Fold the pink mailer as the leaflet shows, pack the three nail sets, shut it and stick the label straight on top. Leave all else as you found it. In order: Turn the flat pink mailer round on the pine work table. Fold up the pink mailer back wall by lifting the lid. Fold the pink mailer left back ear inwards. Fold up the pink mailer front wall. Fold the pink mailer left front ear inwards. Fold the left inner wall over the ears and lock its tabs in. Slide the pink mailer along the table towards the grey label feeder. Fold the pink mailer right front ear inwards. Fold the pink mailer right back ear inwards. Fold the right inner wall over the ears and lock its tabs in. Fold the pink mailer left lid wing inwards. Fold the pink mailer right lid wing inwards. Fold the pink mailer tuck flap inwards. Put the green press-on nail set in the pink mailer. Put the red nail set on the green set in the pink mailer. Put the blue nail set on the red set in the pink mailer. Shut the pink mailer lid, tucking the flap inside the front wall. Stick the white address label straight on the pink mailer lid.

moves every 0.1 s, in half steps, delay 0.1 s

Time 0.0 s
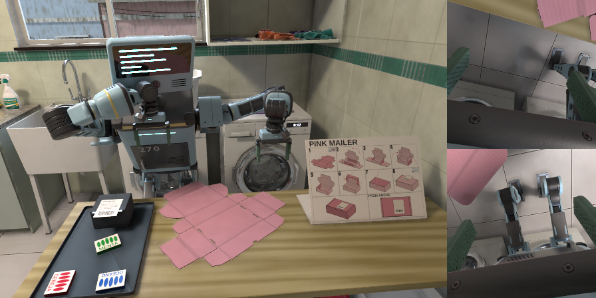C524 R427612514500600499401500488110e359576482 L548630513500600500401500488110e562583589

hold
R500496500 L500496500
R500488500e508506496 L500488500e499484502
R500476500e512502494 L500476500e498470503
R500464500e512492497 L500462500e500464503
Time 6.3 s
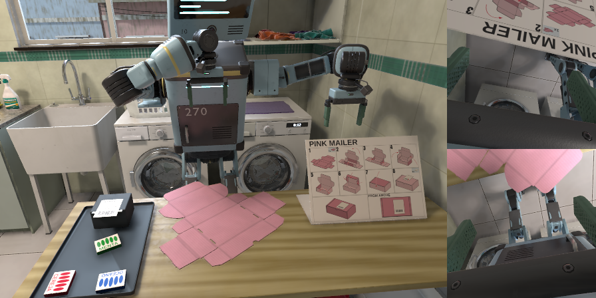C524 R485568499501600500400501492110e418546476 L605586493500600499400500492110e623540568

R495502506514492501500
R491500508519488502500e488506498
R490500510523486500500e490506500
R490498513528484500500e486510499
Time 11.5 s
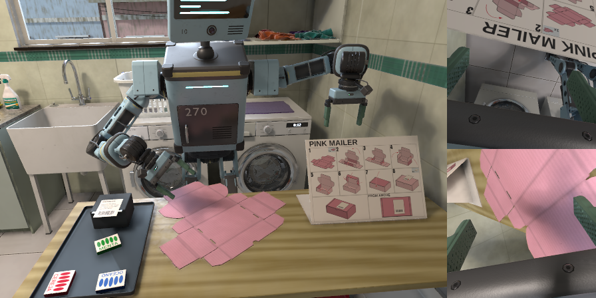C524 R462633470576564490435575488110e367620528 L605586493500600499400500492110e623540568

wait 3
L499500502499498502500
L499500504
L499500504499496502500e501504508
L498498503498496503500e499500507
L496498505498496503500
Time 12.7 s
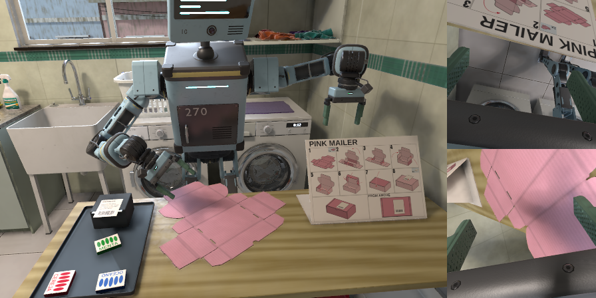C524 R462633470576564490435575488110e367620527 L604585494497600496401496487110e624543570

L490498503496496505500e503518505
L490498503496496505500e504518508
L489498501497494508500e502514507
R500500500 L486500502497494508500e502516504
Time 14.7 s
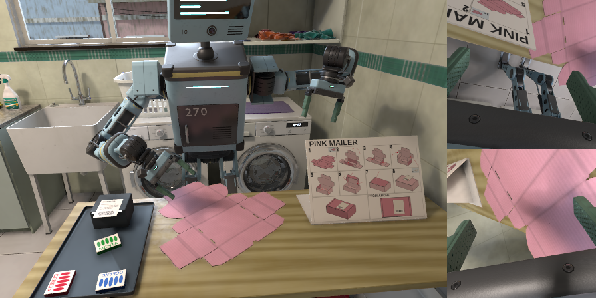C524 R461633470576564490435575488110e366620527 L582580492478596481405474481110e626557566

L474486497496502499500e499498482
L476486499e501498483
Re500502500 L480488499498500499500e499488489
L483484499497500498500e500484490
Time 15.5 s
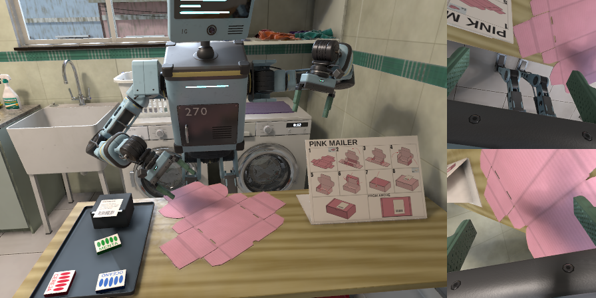C524 R462633470576564490435575488110e366619527 L573574492479595477405475482110e625555561

L489488501e497488495
L492490501497500498500e498490496
Re498500499 L493490502497498498500e498488499
L493492502e497490498
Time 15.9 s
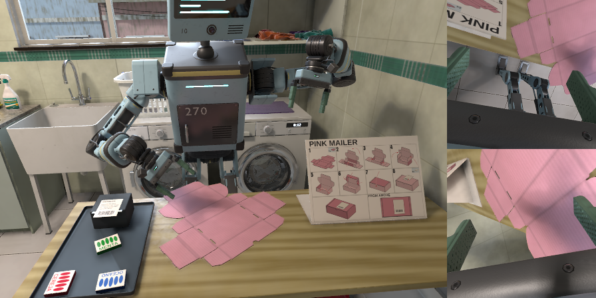C524 R461633470576564490435575488110e366619528 L571571492482595475404477483110e625552559

L495492503500498497500e498490499
L496494502
L496494502498500499500
L496498502498500499500
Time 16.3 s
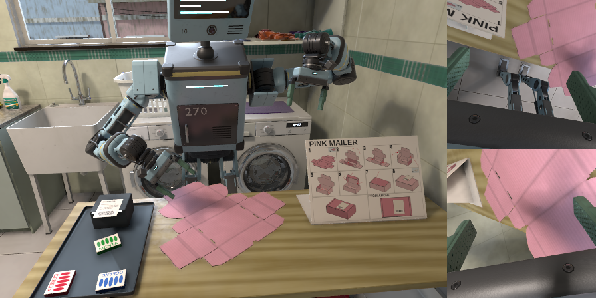C524 R461633470576564490435575488110e366619527 L569569493484595474404479482110e625549559

L499496502
hold
hold
hold
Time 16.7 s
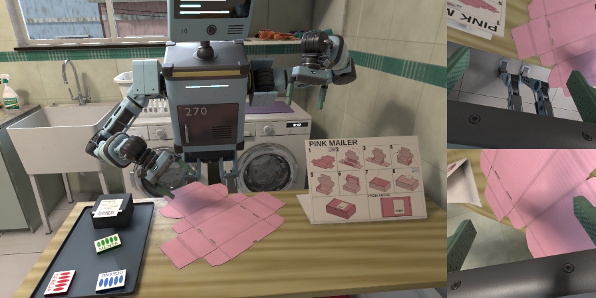C524 R461633470576564490435575488110e366619527 L569569493485595473404479482110e625549559

R498506512497502498460 L477514490505496497490
R496514525491504495460 L452530477511494493500
R491522537484506495460 L431546465516492492500
R491524544482508494460e475510577 L418554458519488492500
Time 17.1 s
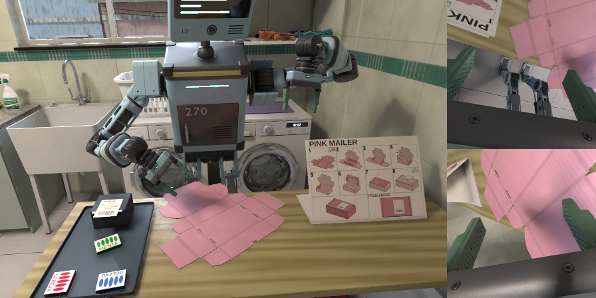C524 R461635473577562486436576486080e364619531 L562573490489597478404484478100e623546553

R491526549481510492460 L411558455520486491500e445446382
R492528552478510493460 L408560455520488491500
R492526552478508493460 L411562455519488492500
R492526552478508493470 L415570456518486494500
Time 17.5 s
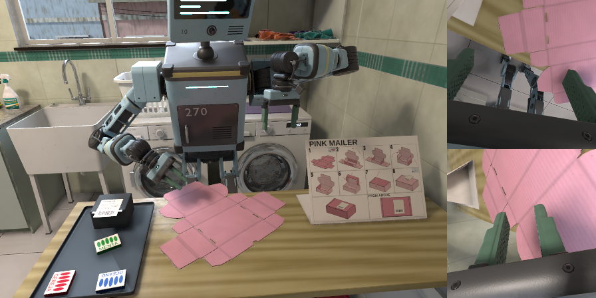C524 R459641484579555471439576479022e359621549 L543586480497600493406495467100e612535528

R492524552481510492500 L424578457516486500500
R491524549481510492500 L434590461513486503500e439526426
R493520541484508495500 L443598462511486506500e447538438
R495516532488504496500 L446602462509484507500e448546443
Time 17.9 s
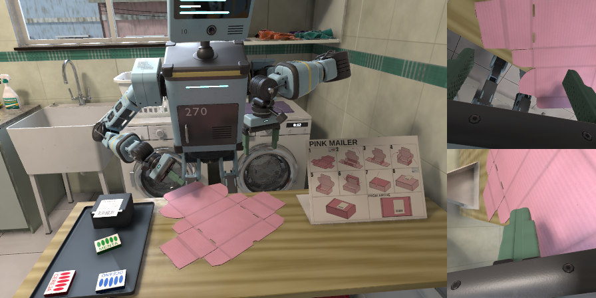C524 R457646495579545459442576471000e356617568 L527603471498600504410500457100e596537508

R498510516494502498500 L447606463509484507500
L447604463509484507500
L447606463509484507500
R500500500 L449606462509484507500e441568461
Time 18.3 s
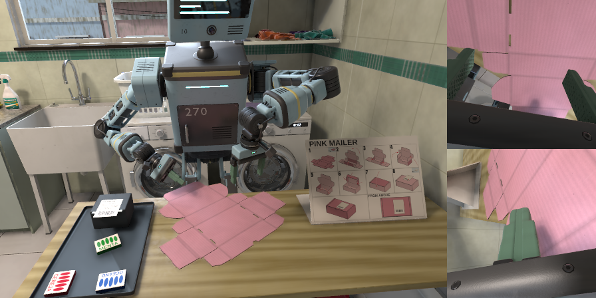C524 R457647498579542456442575469000e356616574 L516626463493599512415500447100e585549496

L449604462509486507500e438568469
L452602464508486506500e439572474
L462592470505488507500e448566485
L475586480505492504500
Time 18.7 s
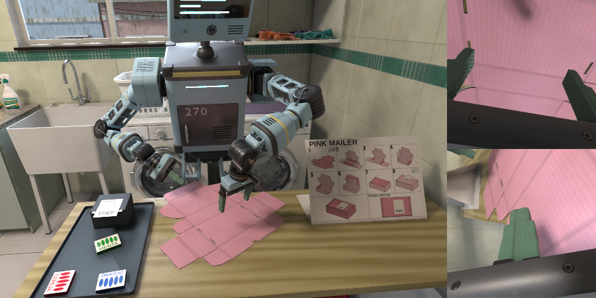C524 R457647498579542456442576469000e356616574 L505648456487597518422501438100e571564489

L488560486500496503500
L495546496
L500528497
L501518498
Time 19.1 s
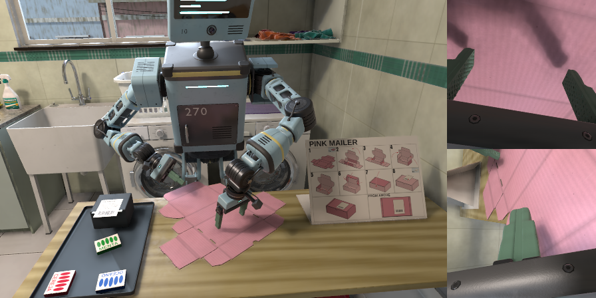C524 R457647498579542456442576469000e356616574 L502661454485597519423500436100e564574488

L503514500
L500512500
L500508500
hold
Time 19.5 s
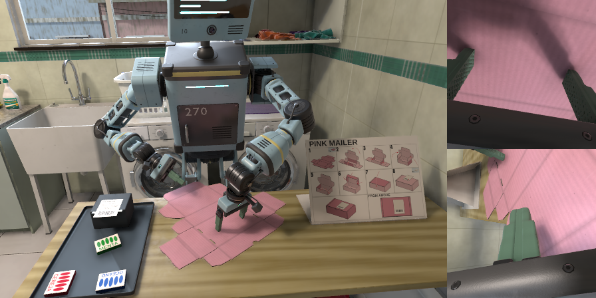C524 R457647498579542456442576469000e356616574 L502663454485597518423500436100e564576488

hold
L500506503500504500500
L502508504500510500500
L504508508501518498500
L507510511501524498500
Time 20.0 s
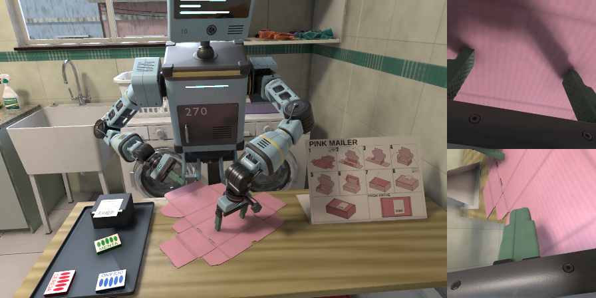C524 R457647498579542456442576469000e356616574 L502663454486597519420500439100e563576488

L507510513503526500500
L507510513503526500500
L507510513501526498500
L509510515500526500500e497496498
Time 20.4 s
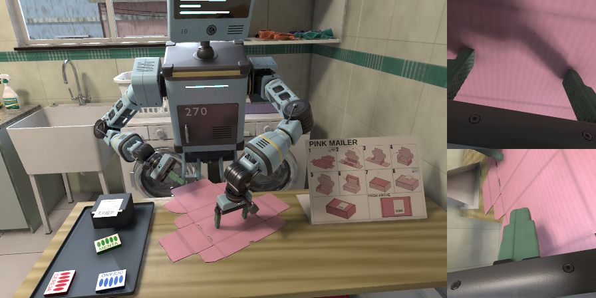C524 R457647498579542456442576469000e356616574 L503663456489597521411500454100e563577488

L509510515500526500500e497496498
L507510513501526498500
L507510513501528498500
L507510513501528498500
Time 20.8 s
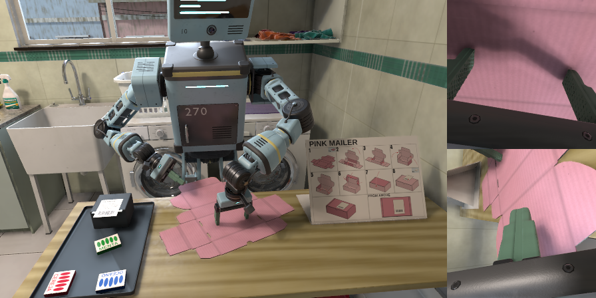C524 R457647498579542456442576469000e356616574 L504663458493597522405500470100e562576488

L509510515501526498500
L508508516503524500500
L506508512503522500500
L505510509501518498500
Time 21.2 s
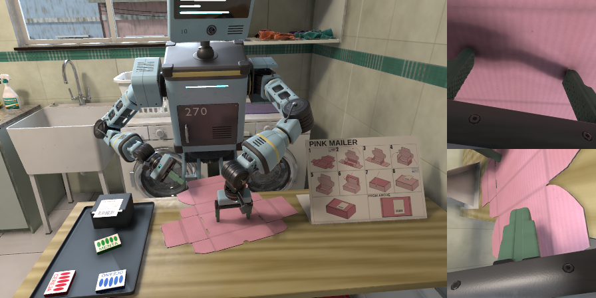C524 R457647498579542456442576469000e356616574 L505663460497597524401500487100e563576488

hold
hold
hold
L505508504501508498500
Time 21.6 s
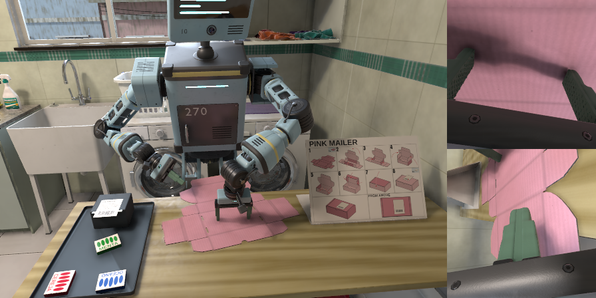C524 R457647498579542456442576469000e356616574 L505663461498597524400500492100e562575487

L506508505501512498500
L506510505500518500500
L506510505500520500500
L508510506501522498500
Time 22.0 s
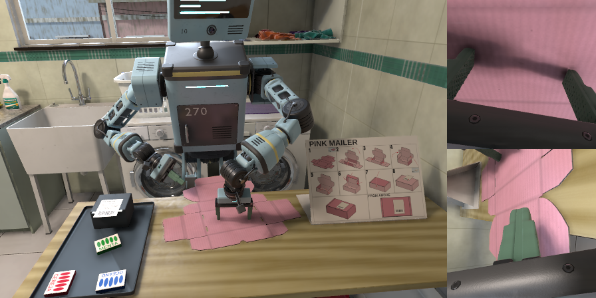C524 R457647498579542456442576469000e356616574 L506663461500597523400500500100e562575487

L508510506501524498500
L508510506501524498500
L507510508501522498500
L507510508501520498500e494498498
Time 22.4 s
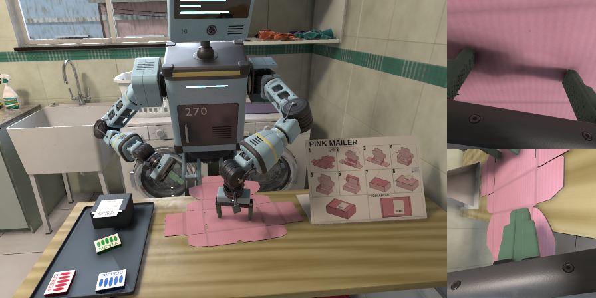C524 R457647498579542456442576469000e356616574 L507663462504597523401500515100e562575487

L506510505501516498500e494498498
L505510504e496502499
hold
hold
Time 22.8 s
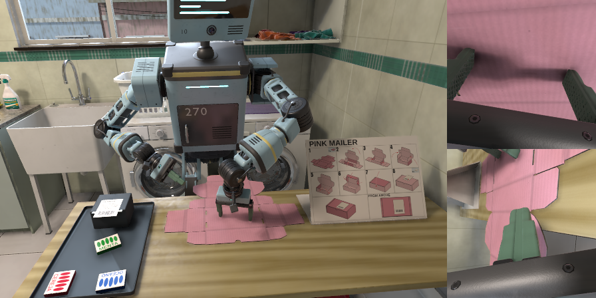C524 R457647498579542456442576469000e356616574 L507663462506597523403500523100e561574487

R501508524503496490500 L503494502
R501512547506492482500 L503480502
R498512544507492485500 L500478500503500500500
R496508530505494491500 L500490500506498499500
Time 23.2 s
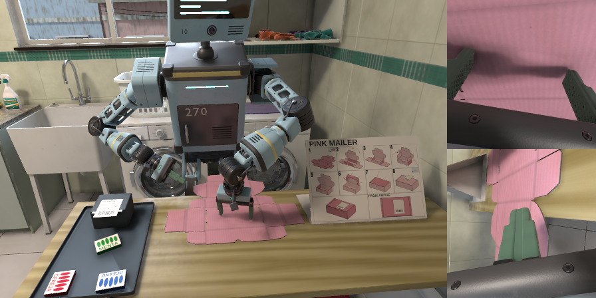C524 R457649504584537460450581469000e351611572 L508660463506597523403500523100e562573487

R500506523503494492500 L500500500506496499500
R500506523503496492500 L497500500506496499500
R501506521503496492500 L497500500506496499500
R503506522503496492500 L500500500506494499500
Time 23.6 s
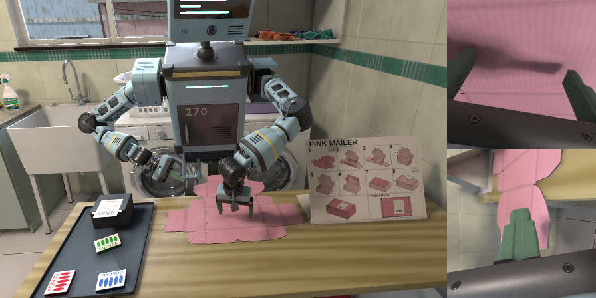C524 R457650510587533464456584470000e345604564 L507660463506596528402500521100e561574487

R497508523505496494500 L500500500504494501500
R495508522505496494500 L500500500504496501500
R497506523503496492500 L498500499506494499500
R502512542507492485500 L496502499515484497500
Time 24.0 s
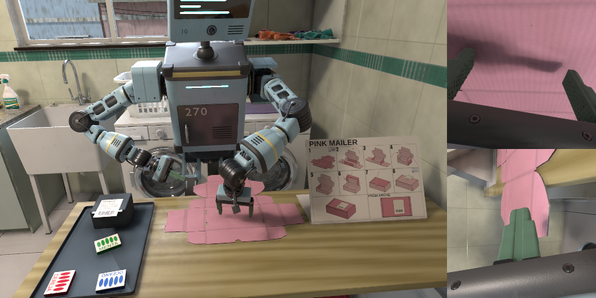C524 R456651514590529467461587471000e342597552 L507660463504595531401499517100e561575487

R504522562511488480500 L494502498525474497500
R510528564513486480500 L494500498528472497500
R522532553514486483500 L494498498525474497500
R531534538512488489500 L494504501520482498500
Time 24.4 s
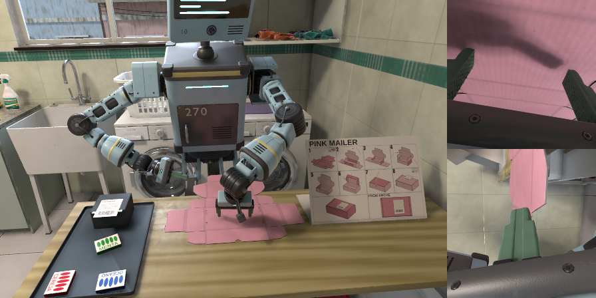C524 R458656526595519477475594475000e343598545 L506660462499588547400500499100e556579487

R537538524511488493500 L497512500
R539540518512490494500 L500518500
R537538514511490496500 L500520500500500500500
R533534513510492497500 L500516500
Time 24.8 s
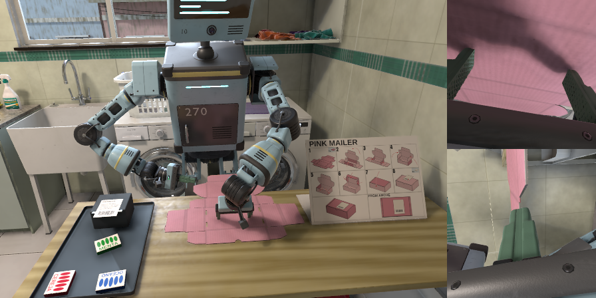C524 R466664531598515486483597481000e350607540 L506662462497585553400500493100e552583487

R527528511507494498500
R517518508506496499500
R507508501503498500500
R501502498
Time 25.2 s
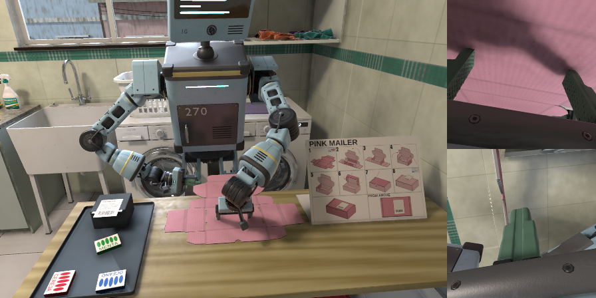C524 R471669533599514491485598485000e355613537 L506662462496584553400500493100e551584487

hold
hold
hold
R516504500 L500516500
R532506502501498498500 L500522500
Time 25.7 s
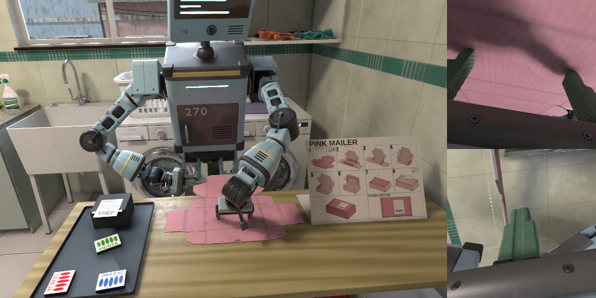C524 R471669533599514491485598485000e356613536 L506662462496584554400500493100e551584487

R546508503502498497500
R553506501502498497500e536532490
R550492501502498497500
R540472504
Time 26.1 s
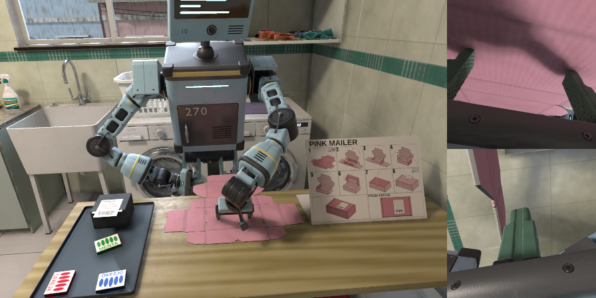C524 R481670535599512493487598486000e362619535 L506662462496584554400500493100e550584487

R526448503501500496500
R511428496499500494500
R501412483497502490500
R496406466496504489500
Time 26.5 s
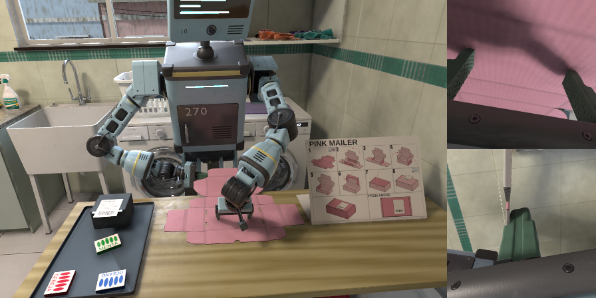C524 R485658535599508493491599486000e362619537 L506662462497584554400500494100e550584487

R494414444492506488500
R497424423487510490500
R501440406484516495500
R502458397480520502500
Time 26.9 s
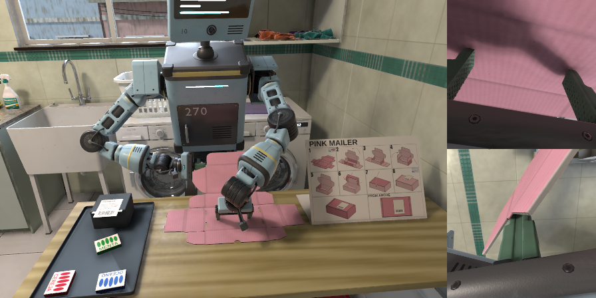C524 R485640523599500487497598479000e357614535 L506662461496585553400500493100e550584487

R504484396478524511500
R507498408476526517500
R506512418479526524500
R507522424482526532500
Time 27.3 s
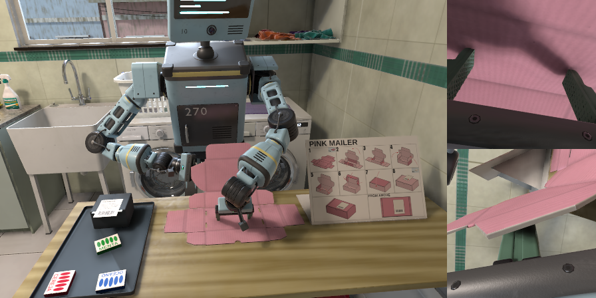C524 R486637502595506470484592465000e360619542 L506662461496585553400500493100e550584487

R508530425485528539500
R515540430490528548500
R523546436495526557500
R530546442501522560500
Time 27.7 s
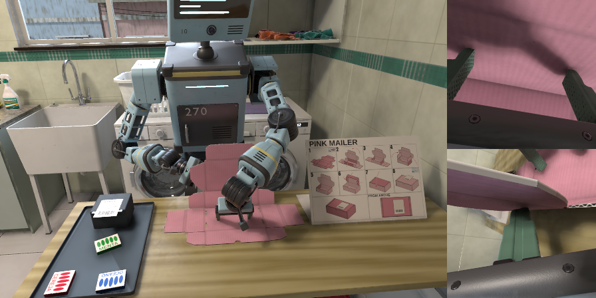C524 R489644488582529452450578463000e379635560 L506662461496585553400500493100e550584487

R537542447508518557500
R537536450511514547500
R538538456512510540500
R527538460508506529500
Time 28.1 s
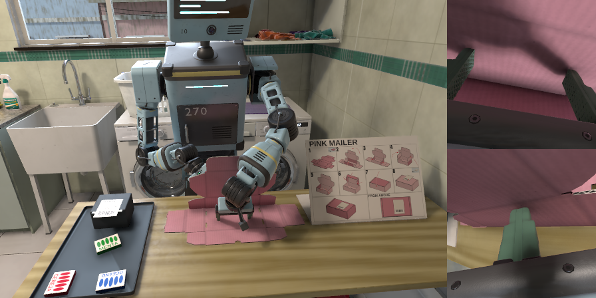C524 R494651477559559445420555474000e406643559 L506662461496585553400500493100e550584487

R519542464506502518500
R507546472505500509500
R499544482
R497538488
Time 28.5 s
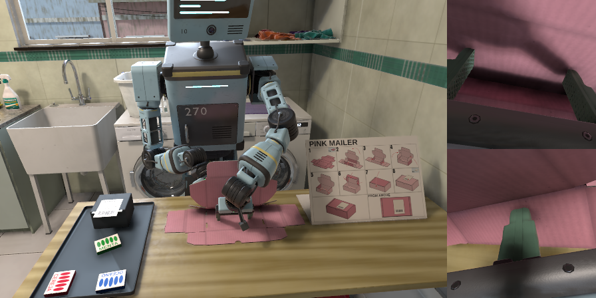C524 R496656471550567444414546478000e415643552 L506662461496585553400500493100e550584487

hold
hold
R498530493503500505500
hold
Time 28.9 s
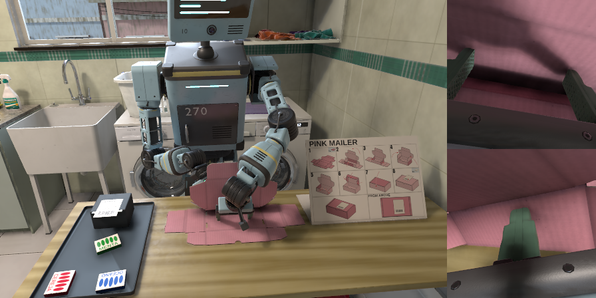C524 R496657470551566444415547477000e414643552 L506662461496585552400500493100e550584487

hold
hold
hold
hold
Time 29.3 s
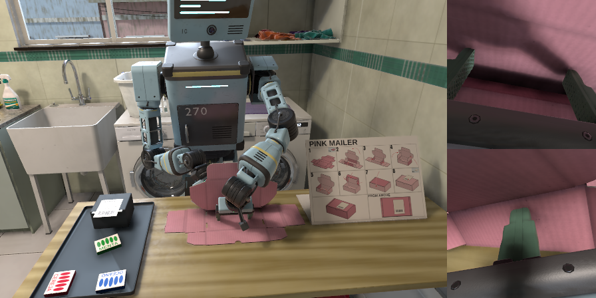C524 R496657470551566444414547478000e414643552 L506662461496585553400500493100e550584487

hold
hold
R498514506503498502500e491500495
R496498518503498500500e485500503 Le500504500
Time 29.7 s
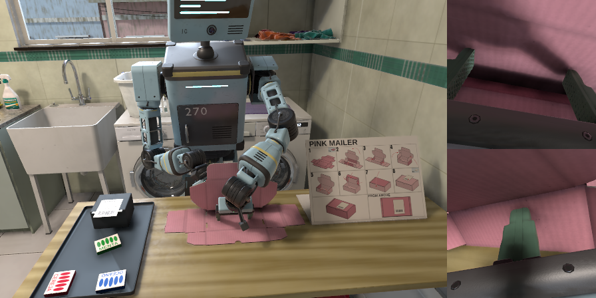C524 R496657470551566444414547478000e414643552 L506662461496585553400500493100e550584487

R492482532501496493500
R485474544498494486500 L501518508
R477476548496492476500 L501500508
R469484552494490469500 L504482508498500499486
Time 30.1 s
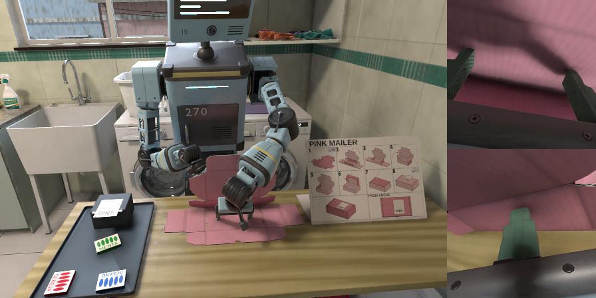C524 R494652478557561445419553475000e409644556 L506662461496585553400500493100e550583487

R460496550495486471500 L514480511488500498500
R457504548496480476500 L525492520476500499500
R457508538494468488500 L536506531467500497500e585456512
R459510529492458501500 L542506534461500497500e586452517
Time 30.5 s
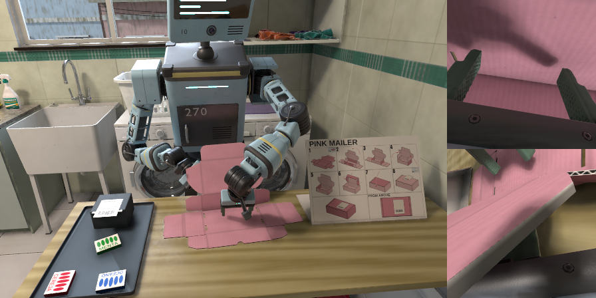C524 R485652488574547452434566463000e389639564 L509660465498591542400501493086e560578487

R460512522488450511500 L538504533464500500500e573460520
R458514520485446519500 L530504529470500499500
R459514516485452519500 L518510519483500499500
R467512512489460514500 L507516508494500501500
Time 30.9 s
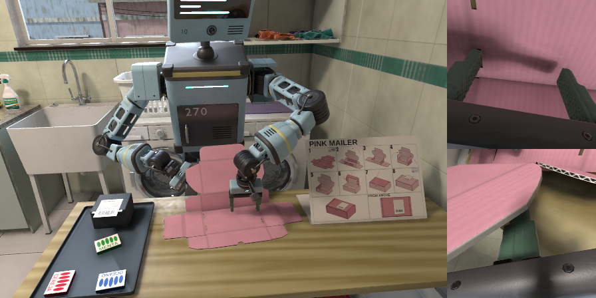C524 R477654493583551475447555436000e365625546 L517660471499598518400501493086e576569491

R481508508495474509500 L502520501
L500520500
L499514502
hold
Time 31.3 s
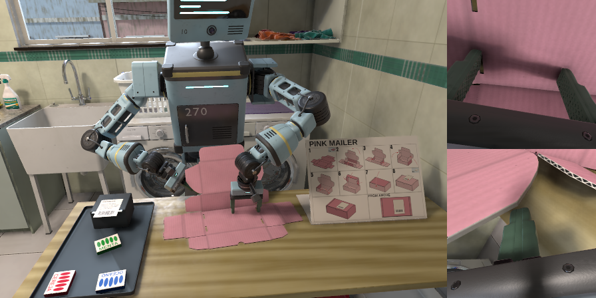C524 R473655494583555486455550426000e358616536 L517663471499599517400500493086e577571492

hold
hold
hold
R493514487503486502500 L500518503
R484524472506472505500 L500524503
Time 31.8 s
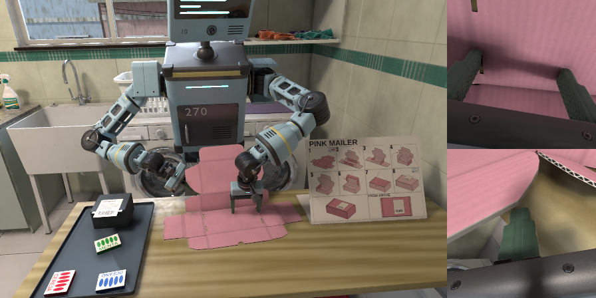C524 R473655494583555487456550426000e358616536 L517663471499599517400500493086e577571492

R470524454502462507500e510480442 L500526503
R461514446496456505500e518492455
R457494438483454502500
R464476433472456500500
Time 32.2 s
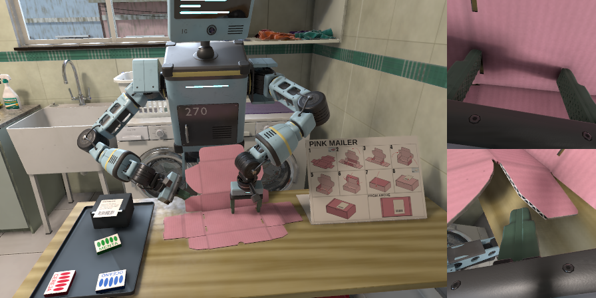C524 R466659485580558511477548415000e360612525 L517663471499599517400500493086e577571492

R488470432465456503500
R513470432465454508500
R542474441475454516500
R562478454487456523500
